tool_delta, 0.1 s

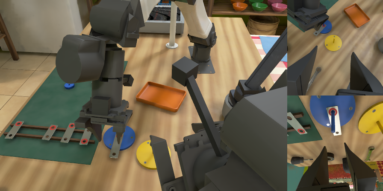R -84 392 334, -11 90 -42, 99 6 -12, 40. L 44 290 254, -30 67 68, 93 5 36, 75. Camera 451, -2 64 77, 100 3 0

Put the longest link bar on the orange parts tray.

R500500503500500499500 L500500500
